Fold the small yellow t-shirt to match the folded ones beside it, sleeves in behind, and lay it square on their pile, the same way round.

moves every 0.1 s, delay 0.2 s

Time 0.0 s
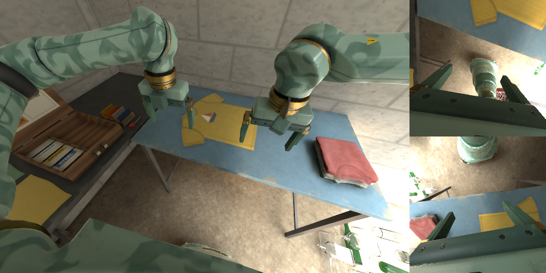C549 R542580310500600500403500523110e604514274 L477577327500600499597500476110e407533313

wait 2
B502501500
B505503499
B508504498
B510505498
R500500500 L500500500 B512506498
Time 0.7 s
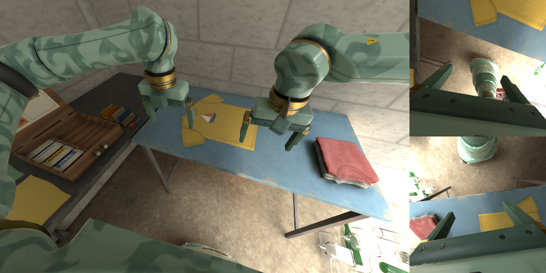C549 R542580310500600500403500523110e604514274 L477577327500600500597500475110e406533314

B514507497
B515508497
B517509496
B520510496
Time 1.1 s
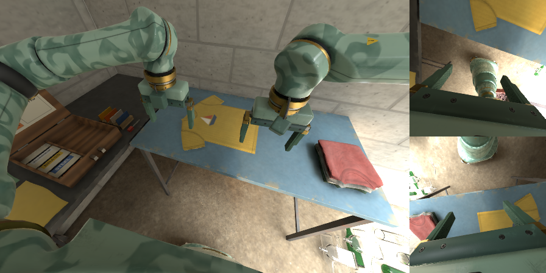C549 R542580310500600500403500523110e604514275 L477577327500600499597500475110e406533314

B521511496
B523511495
B524512495
B525513495
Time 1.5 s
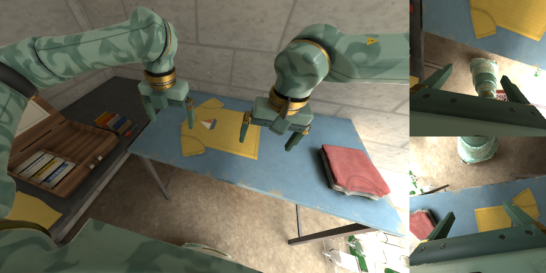C549 R542580309500600500403500523110e604514275 L477577327500600499597500475110e406533314

B526513495
B526513495
B527514495
B527514495
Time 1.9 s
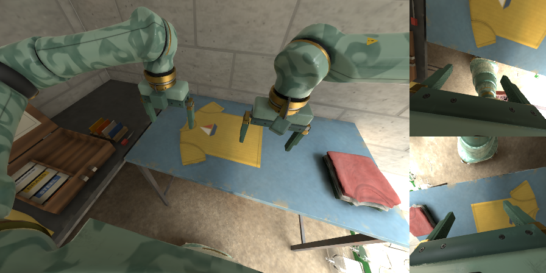C549 R542580309500600500403500523110e604514275 L477577327500600499597500475110e406533314

B527514494
B527513494
B527513495
B526514495
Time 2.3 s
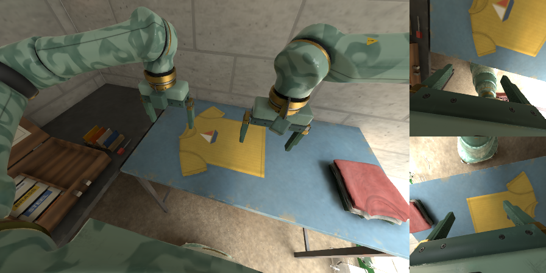C549 R542580309500600500403500523110e604514275 L477577327500600499597500475110e407533314

B525513495
B524512495
B523511496
B522511496
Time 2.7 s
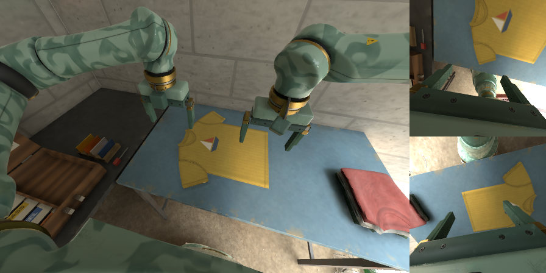C549 R542580309500600500403500523110e605514273 L477577327500600499597500475110e407533312

B520510496
B517509496
B516509497
B514507497
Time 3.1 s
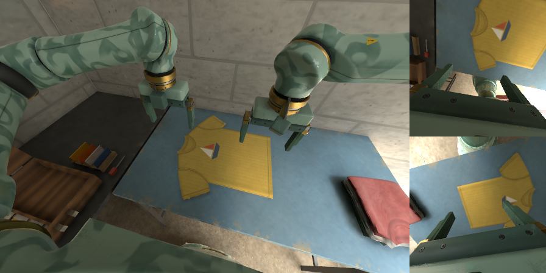C549 R542580309500600500403500523110e604514274 L477577327500600499597500475110e406533313

B512506497
B510505498
L500499499 B507504499
B505503499
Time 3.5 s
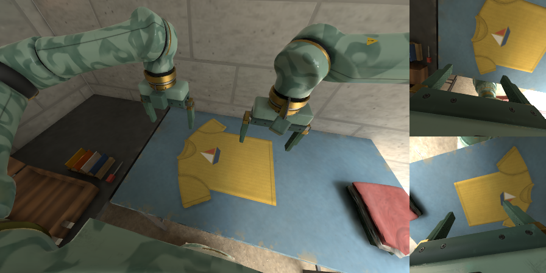C549 R542580309500600500403500523110e604514274 L477577327500600499597500475110e406533313

hold
hold
hold
hold
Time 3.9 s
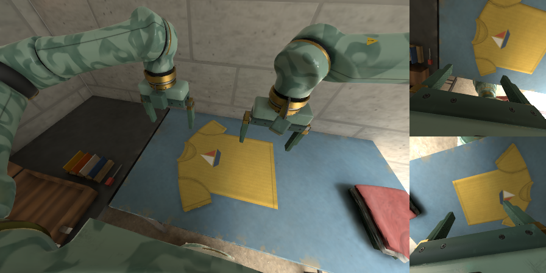C549 R542580309500600500403500523110e604514273 L477577327500600499597500475110e407533312

hold
R502504499500503500500 L500504500500503500500
R504509499500506500495 L500509499500506500495
R505511499500508500500 L500512499500508500500
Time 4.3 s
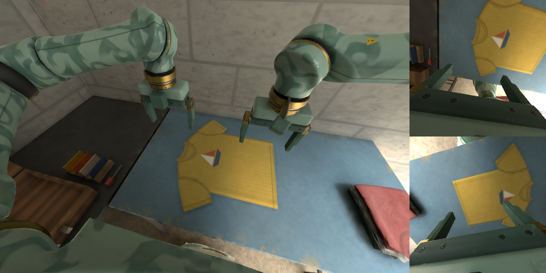C549 R542580309500600500403500524110e605515274 L477577327500600499597500475110e407533313

R505512499500510500496 L500513500500509500491
R506513498500511500500 L500514500500510500500
R507515498500511500496 L501515499500511500496
R507516498500511500500 L501517499500512500500
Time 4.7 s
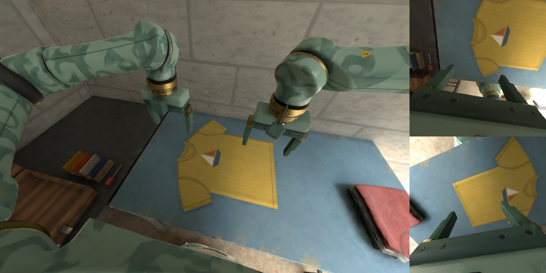C549 R545586309500600500408500539101e607518273 L477584327500600499592500461101e406538313

R507517498500512500496 L500518499501512500496
R508518498500513500500 L500519499501513500500
R509519498500514500495 L500520499500514500495
R509520498501515500500 L500521499500514500500
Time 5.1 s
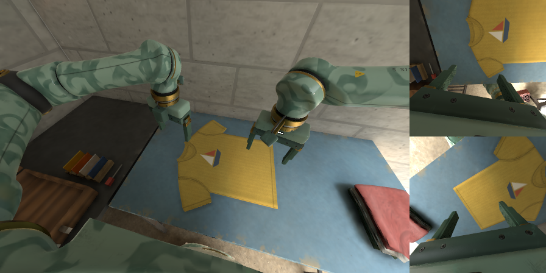C549 R548593308500600500415500553093e609523273 L477591327500600500584500446093e406545313

R509520498501515500495 L500521500500514500495
R509521498500515500500 L500521500500515500500e502521497
R509522498500516500495 L500522499500516500495
R510522498500516500500 L500523499501516500500
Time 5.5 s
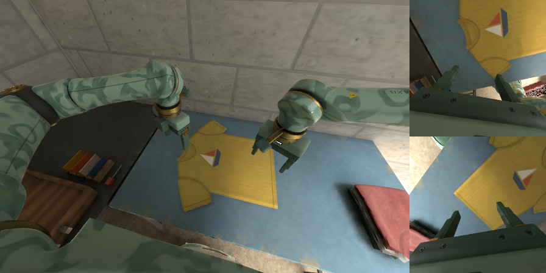C549 R552602307500600500429500571083e612530271 L477600327500600499570499429083e407553312

R510522498500516500495 L500524500501516500495
R510522498500516500500 L500524500500516500500
R510522497500516500495 L500523500500515500495
R509522497500516500500 L501522499501515500500
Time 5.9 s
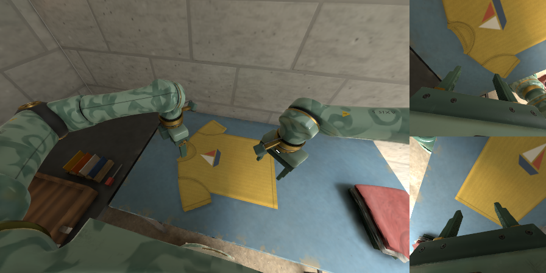C549 R556612307500600500449500586073e615537270 L477611327500600500550500413073e407562309

R509521498501516500495 L501522499501516500495
R510521498501515500500 L500522499500516500500
R509521498500515500496 L500522500500515500496
R508520498500515500500 L500521500500514500500e502517492
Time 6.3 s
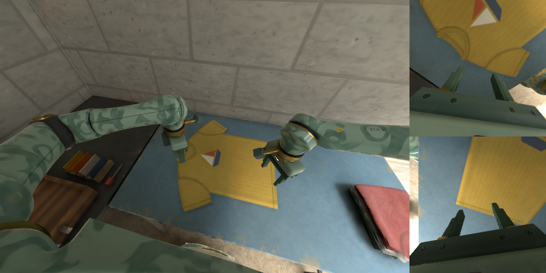C549 R561622305500600500472500596063e617543267 L478621327500600500527500404063e408569307

R508519498500514500496 L500520499500513500496
R508518498500513500500 L500518499501513500500
R508517498500512500496 L500518500501513500496
R507516499500512500500 L500517500500512500500
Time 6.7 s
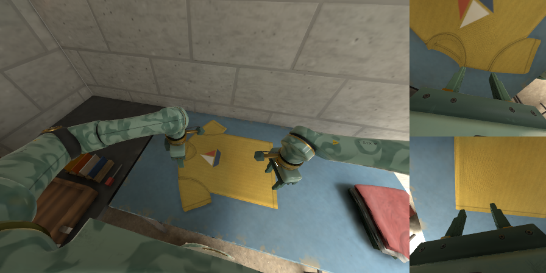C549 R564632305500600500494500600055e618550265 L478631327500600499506499400055e409576304

R507515499501511500497 L500516499500511500497
R506513499501510500500 L501514499500510499500
R506513498500510500500 L500513499500509500500
R505511498500508500500 L500512500501508500500
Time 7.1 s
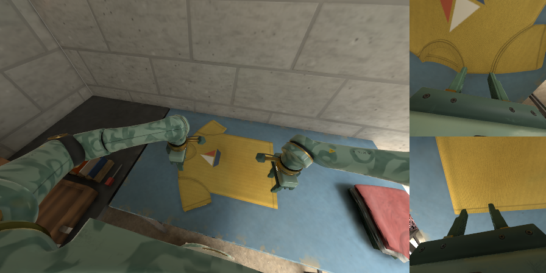C549 R568639304500600500512500599048e619554263 L478638326500600500487500401048e410580302

R504510499500507500500 L500510500501507500500
R502505499 L500505500
R501501499500501500497 L500501499500501500497
R500500500500500500497 L500500499500500500497
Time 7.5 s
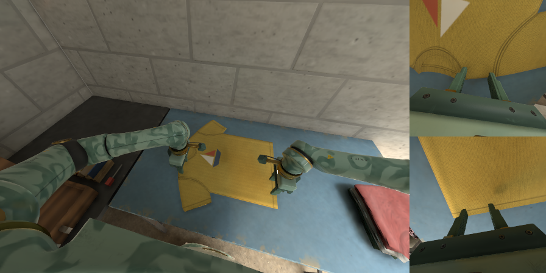C549 R570644304500600500524500597048e619557261 L478644327500600500476500403048e410582300

hold
hold
R500499499
hold
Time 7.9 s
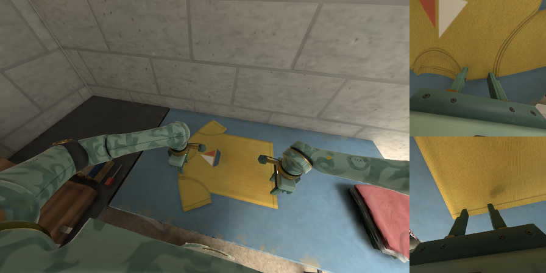C549 R570644304500600500524500597045e619557262 L478644326500600500476500403045e410582300

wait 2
R500501500 L500501500
R500505500 L500505499
R500508499 L500508499
R500510499 L501510499
